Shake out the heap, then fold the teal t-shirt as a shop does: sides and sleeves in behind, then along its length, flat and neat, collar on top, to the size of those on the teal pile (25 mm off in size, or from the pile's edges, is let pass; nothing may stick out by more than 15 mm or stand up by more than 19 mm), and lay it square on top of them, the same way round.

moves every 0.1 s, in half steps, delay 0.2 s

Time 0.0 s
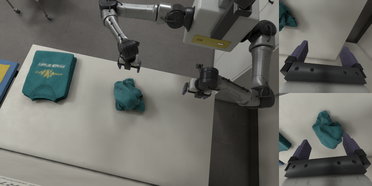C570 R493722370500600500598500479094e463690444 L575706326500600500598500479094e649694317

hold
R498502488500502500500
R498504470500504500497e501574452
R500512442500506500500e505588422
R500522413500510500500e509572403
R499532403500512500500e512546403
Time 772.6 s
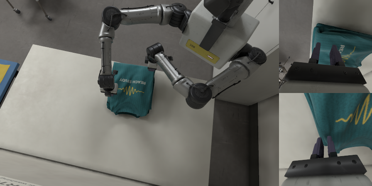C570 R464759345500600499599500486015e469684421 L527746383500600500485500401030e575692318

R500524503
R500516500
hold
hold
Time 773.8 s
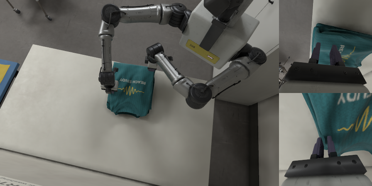C570 R464759350500600500599500485015e468685427 L527746383500600500485500401030e575692318

R504516536
R504528526
R503534516
R502532509
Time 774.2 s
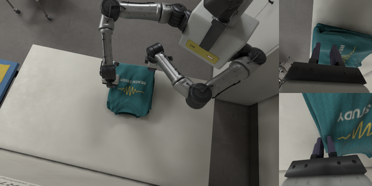C570 R465759359500600499599500485015e467684435 L527746383500600500485500401030e575692318

R500524503
R498516501
hold
hold
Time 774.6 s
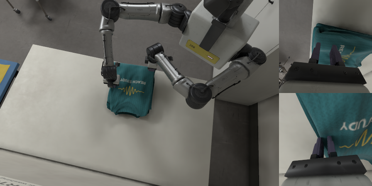C570 R466766361500600500599500485015e467687436 L527746383500600500485500401030e575692318

R501490502
R501480504
R501466510e502478514
R501456517
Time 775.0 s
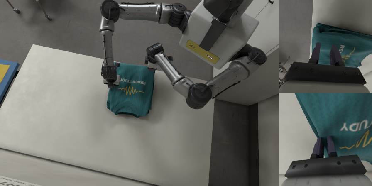C570 R466766361500600500599500485015e466687436 L527746383500600500485500401030e575692318

R502454527
R504462539
R506468550
R507474557
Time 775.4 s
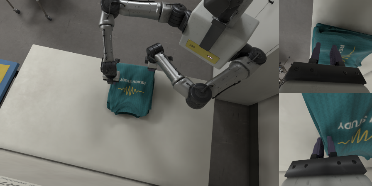C570 R466757365500600499599500485015e467683442 L527746383500600500485500401030e575692318

R507482557e505520564
R506492556
R507502554
R509508553
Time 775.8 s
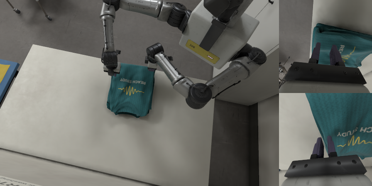C570 R467752376500600499599500486015e468684455 L527746383500600500485500401030e575692318

R507512549
R505516543
R505514530
R503510519
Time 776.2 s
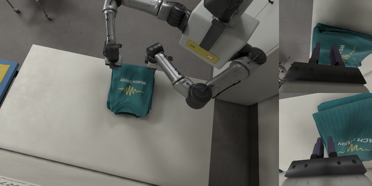C570 R469753387500600499599500485015e470688467 L527746383500600500485500401030e575692318

hold
R500500503
R500500500
R500500500
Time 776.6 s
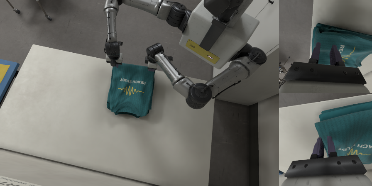C570 R470755392500600500599500485015e471690472 L527746383500600500485500401030e575692318

L500500500500500500503
R500502500 L501504502500500500503
R501506502 L504510502500500500492
R503512503 L507520505
R503516503 L510528505500500500483
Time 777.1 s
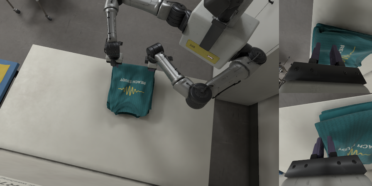C570 R470755392500600500599500485015e471690472 L527747383500600500485500401030e575692318

R501518504500498500500 L508530506
R501520504 L507530505501500502493
R501520504502500499500 L504530505
R501518502 L503530500
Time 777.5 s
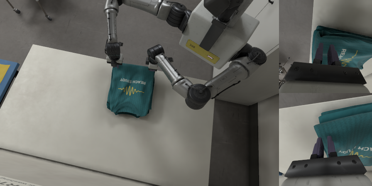C570 R470758393500600500599500486015e471690472 L529752384500600500485500401016e575695318

R501518502 L500530500
R501518502 L499530498
R500518503 L500530500
R500518503 L501530502
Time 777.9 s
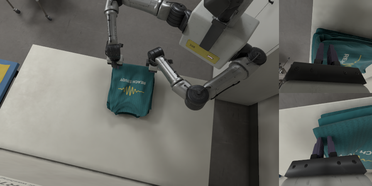C570 R470762393500600500599500486015e471691471 L530758385500600500485500401014e575699318

R501518502 L500528500
R500516500 L500524500
R500510500 L500516500
R500506500 L500510500
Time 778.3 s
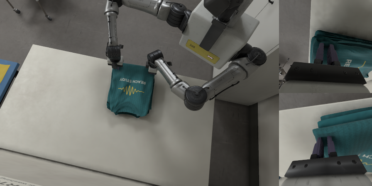C570 R470766394500600500599500486015e471692471 L530765385500600500485500401014e575703318

L500506500
hold
R501502502
L501502502
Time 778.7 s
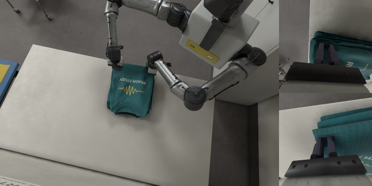C570 R470767394500600500599500486015e470693470 L529767385500600500485500401014e575704319

R501502504 L501502504
R502502506 L502502506
R501502507 L502502506
R501502507 L502502506
L501502507
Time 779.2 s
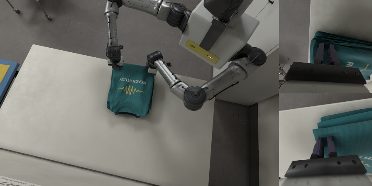C570 R470767394500600500599500486015e471693471 L529767385500600500485500401014e575705319

R502502506 L501502507
hold
hold
hold
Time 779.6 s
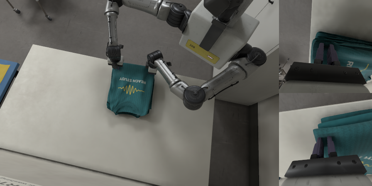C570 R470767395500600500599500486014e471693472 L530767386500600500485500401014e574705320

L503500503
R500496503 L503494503
R501488502 L501486502
R501476502 L500478500
R500468500 L499470498e499476498
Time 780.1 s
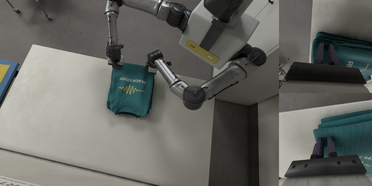C570 R470767395500600500599500486014e471693472 L530767387500600500485500401014e574705320

R499468496 L497468497
R499474493 L499472496
R499480483 L498478486
R497482471 L498480476
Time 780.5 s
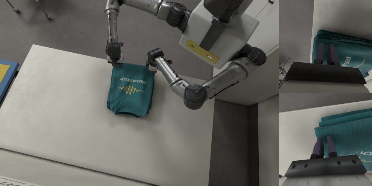C570 R470761395500600500599500486015e472692474 L530761387499600500485500401014e574700319

R497486463 L494484468
R495490460 L493490464
R496500461 L493500464
R496506464 L496510467
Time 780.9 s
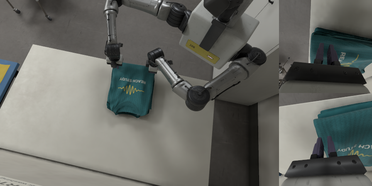C570 R470757390500600500599500486015e470691469 L529757382500600500485500401014e576698316

R497514469 L497516471
R498518473 L496520477
R499524480 L497524484
R498526488 L498528491
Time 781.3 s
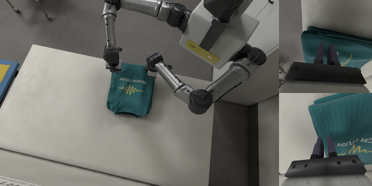C570 R469758382501600500599500486015e468690461 L528758375500600500485500401014e579699312

R499528496 L500530497
R499526498 L502528499
R500520500 L500520500
R500514500 L500512500
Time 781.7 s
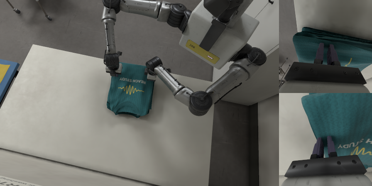C570 R469764379500600500599500486015e467691456 L528764373500600500485500401014e580702312

L500506500
hold
R500494500 L500492500
R500482500 L500478500
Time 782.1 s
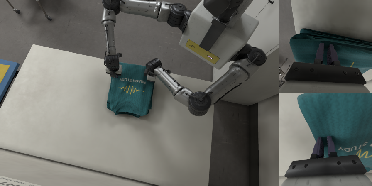C570 R469767379500600500599500486015e467692455 L528767373500600500485500401014e580704312

R500466500 L500462497e499470498
R500454500 L499452496
R497450497 L498448488
R495450491 L499452480
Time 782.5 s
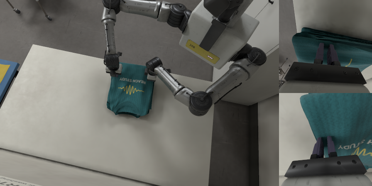C570 R469763379500600500599500486015e467691456 L528763372500600500485500401014e580701311

R491456487e501480492 L498458470
R490464485 L497466469
R491474489 L498476476
R495484494 L500486484
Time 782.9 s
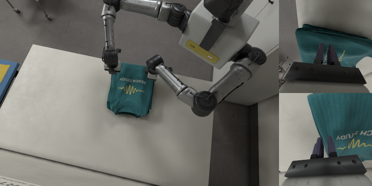C570 R468754378500600500599500486015e468687457 L527753369500600500485500401014e582695309

R497494497 L499494493
R499498498
hold
hold
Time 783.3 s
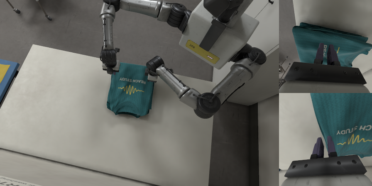C570 R466749376500600500599500486015e468686456 L527749365500600500485500401014e584693307

R502506493 L499508496
R502514487 L498514491
R504524480 L497524487499498498500
R505530475 L494532484
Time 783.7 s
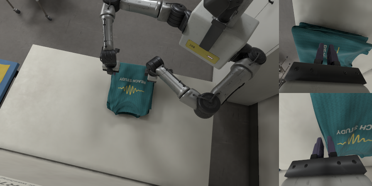C570 R466750375500600500599500486015e467686455 L527750364500600500485500401014e584693307

R505536478 L494538487
R503538482498500501500 L495540488
R501540489 L498540491
R499540493 L499540493
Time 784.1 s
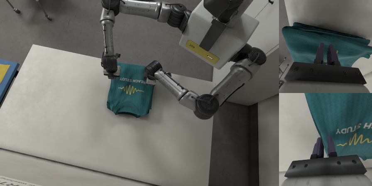C570 R467755371500600500599500486015e467688449 L526755361500600500486500401014e584697306

R499536496e498506488 L499536496e502512499
R500532497 L500532497
R499524498 L500522500
R500516500 L500514500
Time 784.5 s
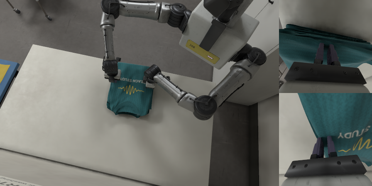C570 R467764369500600500599500486015e466690446 L525764360500600500486500401014e585702306

hold
hold
R500492500 L502492499
R500482500 L502484499
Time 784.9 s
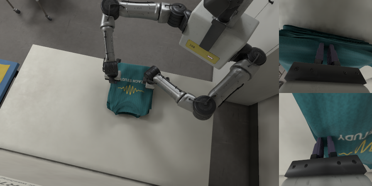C570 R467767369500600500599500486015e466691445 L525767360500600500486500401014e584703307

R499472496 L500472497
R499466490 L499464493
R498466476 L496466480
R494476463 L494476465
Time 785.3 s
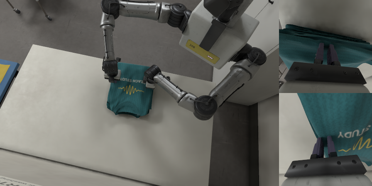C570 R467763368500600500599500486015e466690446 L525763359500600500486500401014e585701306

R495490454 L495490457
R495502454 L494502456
R495514460 L496516464
R495524470e502506462 L496526474
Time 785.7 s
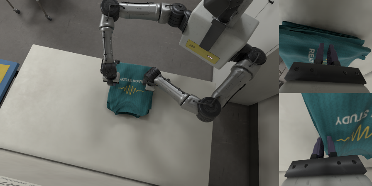C570 R466759360500600500599500486015e466688440 L524759352500600500486500401014e587699303

R497530481e502504472 L498532486
R499532493e501508483 L499532493
R500526497e500510494 L500526497
R500516500e500508497 L500514500
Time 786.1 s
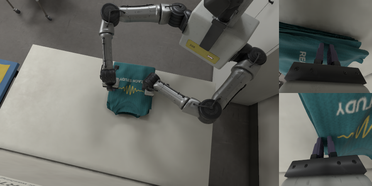C570 R465764354500600500599500486015e467689432 L524764347500600500486500401014e589701302

L500508500
R500502500 L500502500
R500494500 L500492500
R500484500 L500484500
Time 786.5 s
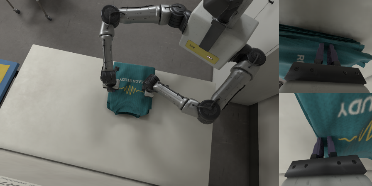C570 R465767354500600500599500486015e467691431 L524767347500600500486500401014e589704302

R499472496 L499472496e503476497
R499466490e500488497 L498464491
R499468477e503492485 L496466477
R498478467 L496478464
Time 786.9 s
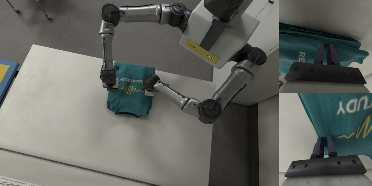C570 R465762354500600500599500486015e467689431 L524762346500600500486500401014e590702301

R498486457 L495486457
R496502456 L492502457
R496518464 L493516464e506506495
R496526474 L495526473e503508497
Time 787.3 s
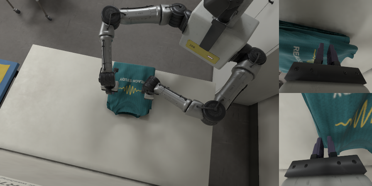C570 R465759346500600500599500486015e468688426 L522758339500600500486500401014e592699299

R498532486 L497532484
R500532494 L499534493
R500524497 L500524497
R499518498 L500516500
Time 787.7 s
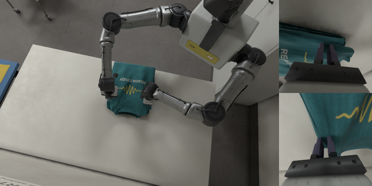C570 R464763342500600500599500486015e469691419 L521763334500600500486500401014e593701298

L500508500
R500502500
R500494500 L500494500
R500486500 L502484499
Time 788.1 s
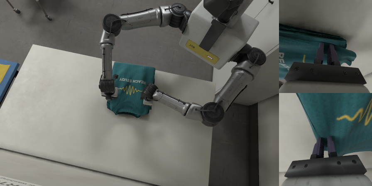C570 R464767341500600500599500486015e469693418 L521767334500600500486500401014e593703298

R500476497 L500472497
R500470494e502478499 L499466493
R500470487 L496468483
R500472479 L495474473
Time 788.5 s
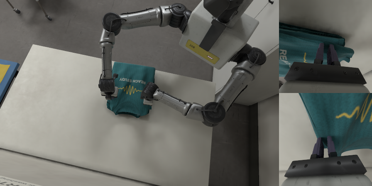C570 R464763341500600500599500486015e469692419 L521763333500600500486500401014e593702298

R504482471 L497486463
R506492466 L496494459
R504506465 L495508460
R501518467 L494518463
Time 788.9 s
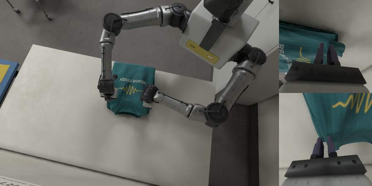C570 R464758336500600500599500486015e470689415 L521758327500600500486500401014e595699297

R500526479 L496526474
R501528489 L498530486
R499530496 L499532496
R499528498 L499532498e495512504
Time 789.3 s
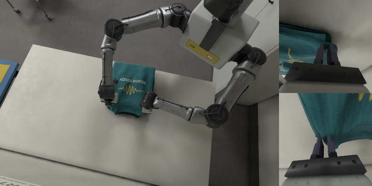C570 R465762330500600500599500486015e472692408 L520762320500600500486500401014e596701296

R500522500 L500526500
R500514500 L502516499
R500508500 L500510500
R500504500
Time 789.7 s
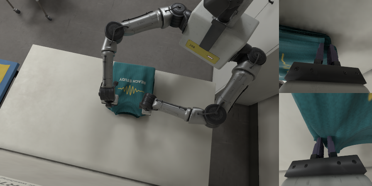C570 R465767330500600500599500486015e472695407 L519768320500600500486500401014e596704296

R502496499500502500497 L503498500
R502484499500502500493 L503486500
R500466500500500500493 L500466500
R500452503500500500493e498468507 L500450500
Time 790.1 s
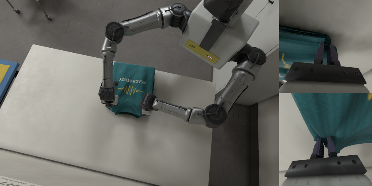C570 R465767330500600500599500485015e472695407 L519768320500600500486500401014e596704296

R501446504 L503442503
R504446505500500500505 L506444508
R506450510 L513448515
R509450516 L517450523
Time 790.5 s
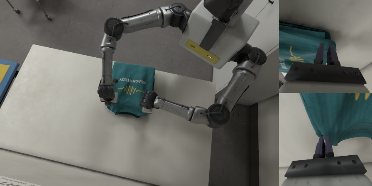C570 R465758330500600500599500485005e472690408 L520758320500600500486500401014e596699295

R511456519 L518454527e509466495
R510462518 L518462524
R509474513 L514474517
R506484508 L509484511
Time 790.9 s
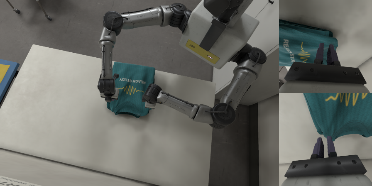C570 R467747334500600500599500485014e471685413 L523747325500600499486499401014e598692294

R503492503 L505494506
hold
hold
hold
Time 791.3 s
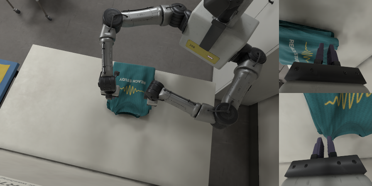C570 R468744335500600500599500485014e471683415 L525744327500600500486500401014e599690294

L494500508
L489502518500500500505
L481504530
L474508538500500500503
L471510540
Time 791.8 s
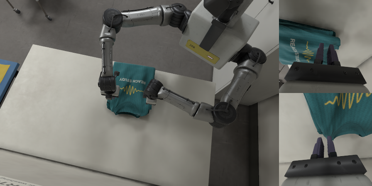C570 R468744335500600500599500485014e471683415 L524744329500600500486500401014e598690295

L473512539
L476514536
L478518532501500502500
L479520531
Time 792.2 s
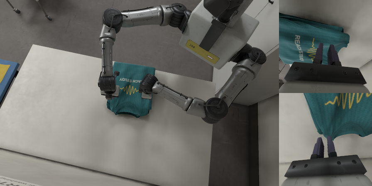C570 R468744335500600500599500485014e471683415 L518746338501600500486500401017e591692300

L479522528500500500503e477508522
L482522526
L483522523500500500504
L487528519
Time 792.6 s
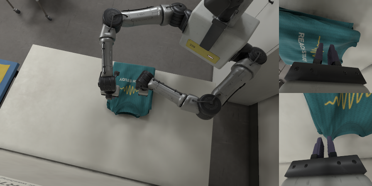C570 R468743335500600500599500485014e471682415 L513750344500600500486500401017e585694305

L489524518
L490526513
L492528512
L493532511
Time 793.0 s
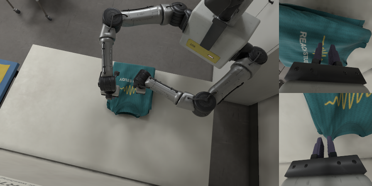C570 R468744335500600500599500485014e470682415 L510756348500600500486500401021e582697309

L495534510500500503504
L495536507
L497532503500500500500
L498522501
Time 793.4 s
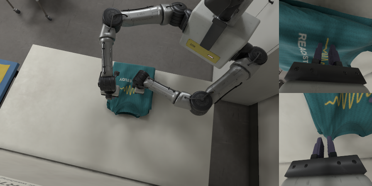C570 R468744335500600500599500485014e470682415 L509763350499600500486500401021e580702312

L498514501500500500504
L500508500500500500504
hold
L500494500500500500497
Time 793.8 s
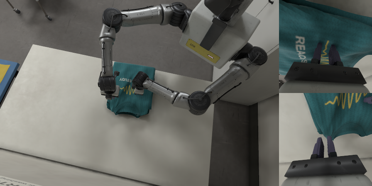C570 R468744335500600500599500485014e470682415 L508767351500600500486500401024e579705313

L500484500e497482497
Re501502502 L501472502
L502464506
R500496500 L502464514
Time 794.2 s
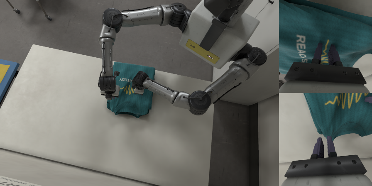C570 R468744335500600500599500485014e471682415 L508765351500600500486500401021e579703313

L502476524
L506484537
L508492543
L509500545
